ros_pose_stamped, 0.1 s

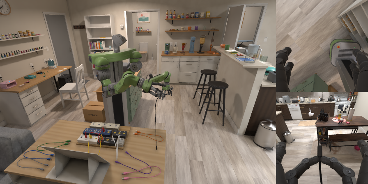R 757 -92 1331, 71 60 -37, 65 -76 0, 126, tips 18 -84 142, 18 82 143, -18 4 140, -18 -15 140. L 363 386 990, 0 0 -100, 0 -100 0, 126, tips 18 74 147, 18 -74 147, -18 -74 147, -18 74 147. Base. Camera 1383 -782 1775, -72 55 -43, 62 78 -4
right_pose: {position: {x: 0.7568, y: -0.0919, z: 1.3306}, orientation: {x: -0.778, y: -0.285, z: -0.525, w: 0.193}}
right_gripper: {position: 0.1261}
right_thumb: {thumb_x: 0.0183, thumb_y: -0.0838, thumb_z: 0.1422}
right_index: {index_x: 0.0184, index_y: 0.0823, index_z: 0.1426}
right_middle: {middle_x: -0.0184, middle_y: 0.0039, middle_z: 0.1404}
right_ring: {ring_x: -0.0184, ring_y: -0.0147, ring_z: 0.1404}
left_pose: {position: {x: 0.3627, y: 0.3856, z: 0.9900}, orientation: {x: 1.000, y: 0.000, z: -0.001, w: 0.000}}
left_gripper: {position: 0.1261}
left_thumb: {thumb_x: 0.0184, thumb_y: 0.0740, thumb_z: 0.1466}
left_index: {index_x: 0.0184, index_y: -0.0741, index_z: 0.1465}
left_middle: {middle_x: -0.0184, middle_y: -0.0741, middle_z: 0.1465}
left_ring: {ring_x: -0.0184, ring_y: 0.0741, ring_z: 0.1465}
base: {forward: 0.0000, left: 0.0000, turn_left: 0.000}

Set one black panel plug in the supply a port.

right_pose: {position: {x: 0.7508, y: -0.0947, z: 1.2964}, orientation: {x: -0.777, y: -0.290, z: -0.524, w: 0.193}}
right_thumb: {thumb_x: 0.0183, thumb_y: -0.0837, thumb_z: 0.1422}
right_index: {index_x: 0.0184, index_y: 0.0821, index_z: 0.1425}
right_middle: {middle_x: -0.0184, middle_y: -0.0081, middle_z: 0.1333}
right_ring: {ring_x: -0.0184, ring_y: -0.0043, ring_z: 0.1355}
left_pose: {position: {x: 0.3628, y: 0.3856, z: 0.9900}, orientation: {x: 1.000, y: 0.000, z: 0.000, w: 0.000}}
